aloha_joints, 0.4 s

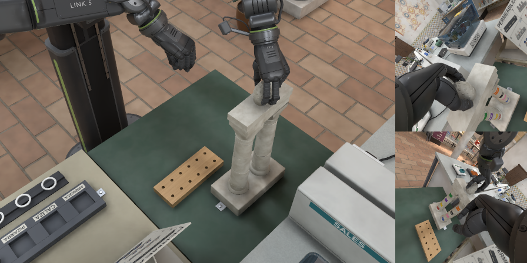R joints 127 46 -112 121 84 -58 55, 482 -103 401, 1 0 -100, 91 41 0, 6, tips 13 26 104, 13 53 105, 5 37 62, -8 34 56, -18 33 50. L joints 100 9 -91 58 86 -61 21, 664 -33 381, -1 1 -100, -86 51 1, 41, tips 12 -10 105, 20 -63 105, 5 -64 105, -9 -36 47, -18 -35 42. Torso joints 756. Base. Camera 998 -637 1067, -42 48 -77, 76 66 0
[1.747, 0.151, -1.597, 1.007, 1.493, -1.062, 0.372, 0.51, 0.012, -0.010, 0.105, 0.020, -0.063, 0.105, 0.005, -0.064, 0.105, -0.009, -0.036, 0.047, -0.018, -0.035, 0.042, 2.211, 0.808, -1.959, 2.116, 1.460, -1.006, 0.958, 0.08, 0.013, 0.026, 0.104, 0.013, 0.053, 0.105, 0.005, 0.037, 0.062, -0.008, 0.034, 0.056, -0.018, 0.033, 0.050, 0.756, 0.000, 0.000, 0.000]

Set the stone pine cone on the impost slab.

[1.750, 0.150, -1.595, 1.004, 1.495, -1.066, 0.369, 0.68, 0.012, -0.005, 0.105, 0.020, -0.072, 0.105, 0.005, -0.072, 0.105, -0.008, -0.033, 0.052, -0.017, -0.033, 0.049, 2.211, 0.808, -1.959, 2.116, 1.460, -1.006, 0.958, 0.09, 0.013, 0.026, 0.104, 0.012, 0.053, 0.105, 0.005, 0.037, 0.062, -0.008, 0.034, 0.055, -0.018, 0.033, 0.050, 0.756, 0.000, 0.000, 0.000]
